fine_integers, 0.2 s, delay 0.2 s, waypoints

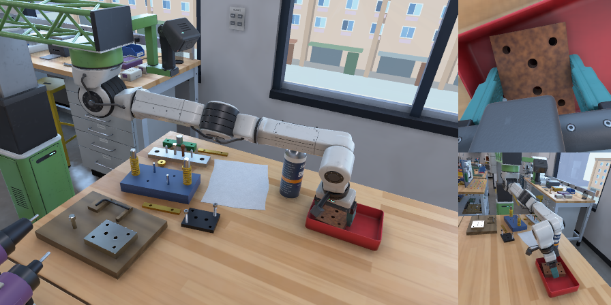R 1059 82 23, 13 34 -93, 98 -21 5, 80. Base. Camera 1034 -727 667, -31 80 -51, 92 39 4
105910,8175,2341,-22601,-18370,-4735,7993,0,0,0

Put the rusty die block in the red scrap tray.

105957,8083,2679,-22601,-18369,-4731,7000,46,-1,-2
